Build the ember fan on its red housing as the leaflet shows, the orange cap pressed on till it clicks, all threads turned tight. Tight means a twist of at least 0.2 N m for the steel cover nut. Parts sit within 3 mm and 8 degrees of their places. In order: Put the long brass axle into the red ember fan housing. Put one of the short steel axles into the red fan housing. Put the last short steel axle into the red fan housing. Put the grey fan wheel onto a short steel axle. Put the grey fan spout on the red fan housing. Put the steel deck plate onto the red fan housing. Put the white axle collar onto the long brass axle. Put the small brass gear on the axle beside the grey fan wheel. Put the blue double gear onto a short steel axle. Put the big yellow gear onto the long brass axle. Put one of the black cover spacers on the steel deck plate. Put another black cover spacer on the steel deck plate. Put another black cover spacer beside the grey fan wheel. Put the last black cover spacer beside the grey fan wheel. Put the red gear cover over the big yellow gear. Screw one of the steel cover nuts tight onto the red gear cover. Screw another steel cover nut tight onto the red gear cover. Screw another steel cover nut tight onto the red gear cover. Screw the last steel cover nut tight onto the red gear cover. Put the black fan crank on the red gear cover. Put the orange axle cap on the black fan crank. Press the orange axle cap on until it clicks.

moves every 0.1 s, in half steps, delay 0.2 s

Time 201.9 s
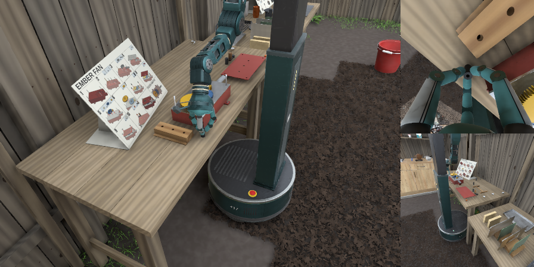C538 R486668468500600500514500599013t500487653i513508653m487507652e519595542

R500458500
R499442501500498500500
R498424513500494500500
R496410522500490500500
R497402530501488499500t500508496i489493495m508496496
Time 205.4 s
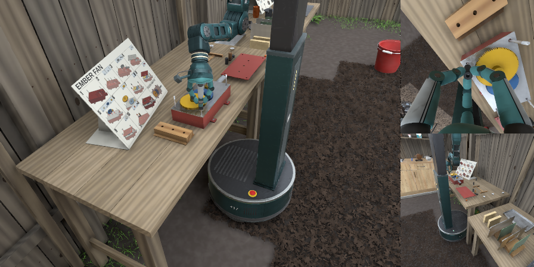C538 R485647484495600498497501600013t500487653i513508653m487508652e525599556

R500512500i490492495m506497497
R500512500i490492494m506498497
R500510500i490492494m506498497
R500510500i490492494m506498497
R500512500i490492494m506498497
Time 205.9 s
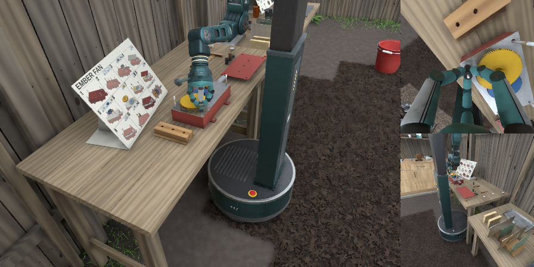C538 R485650484496600498497501600013t500487653i513508653m487508652e525599556

R500512500i490492494m506498497
R500510500i490492494m506498497
R500508500i490492494m507497497
R500506500i490492494m507497497
Ri490492494m507497497
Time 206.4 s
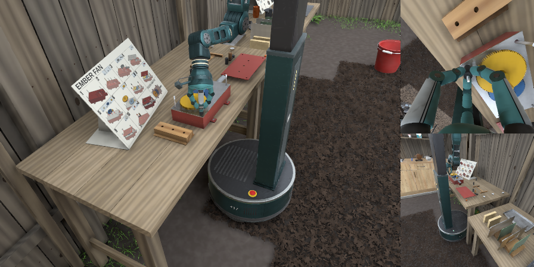C538 R485653484495600498497501600013t500487653i513508653m487508652e525599557

Ri490492494m507497497
Rt501508496i490492494m508497497
Rt500505498i494495497m505498498
Rt500501500i499499500m501500500
Rt500499500i501500500m499500500
Rt500498500i501501500m498501500
Rt500498499i501501499
Rt500497500i502501500m497501500
Rt500495500i504502500m496503500
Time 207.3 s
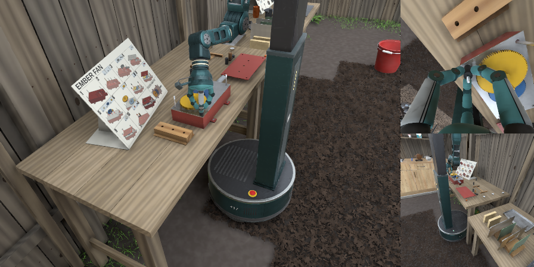C538 R485653484495600498497501600017t500485653i515509653m485509652e525599557

Ri503502499
Rm499501500
Ri500500499
R500496500
R500486500
